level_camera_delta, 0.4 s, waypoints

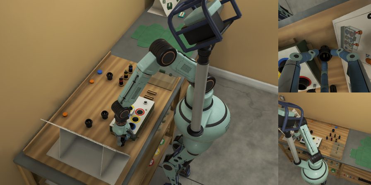R -70 1390 969, 0 100 -1, -96 -1 -28, 36, tips 0 -26 147, 23 13 146, -22 13 146. Base. Camera 2313, 1 72 69, 100 -2 0

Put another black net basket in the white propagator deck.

R500500500500500500480t500506500i495497500m505497500 B500500500
